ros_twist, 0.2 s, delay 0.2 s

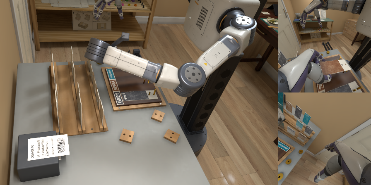R 520 -114 192, 0 0 -100, 100 0 0, 96, tips 15 -12 123, 21 106 124, 4 106 125, -13 107 122, -28 104 102. L 512 145 116, -62 -1 -78, 1 100 -2, 33, tips 15 -13 125, 14 -78 126, 6 -44 67, -10 -42 59, -22 -41 53. Camera 799 936 731, -33 -67 -67, -94 29 17

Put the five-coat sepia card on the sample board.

right_twist: {linear: {x: 0.000, y: 0.000, z: 0.000}, angular: {x: 0.00, y: 0.00, z: 0.00}}
right_gripper: {position: 0.096}
right_thumb: {thumb_x: 0.000, thumb_y: 0.000, thumb_z: 0.000}
right_index: {index_x: 0.000, index_y: 0.000, index_z: 0.000}
right_middle: {middle_x: 0.000, middle_y: 0.000, middle_z: 0.000}
right_ring: {ring_x: 0.000, ring_y: 0.000, ring_z: 0.000}
right_little: {little_x: 0.000, little_y: 0.000, little_z: 0.000}
left_twist: {linear: {x: -0.017, y: 0.010, z: -0.037}, angular: {x: 0.01, y: 0.07, z: 0.00}}
left_gripper: {position: 0.018}
left_thumb: {thumb_x: 0.000, thumb_y: 0.000, thumb_z: 0.000}
left_index: {index_x: 0.000, index_y: 0.000, index_z: 0.000}
left_middle: {middle_x: 0.000, middle_y: 0.000, middle_z: 0.000}
left_ring: {ring_x: 0.000, ring_y: 0.000, ring_z: 0.000}
left_little: {little_x: 0.000, little_y: 0.000, little_z: 0.000}
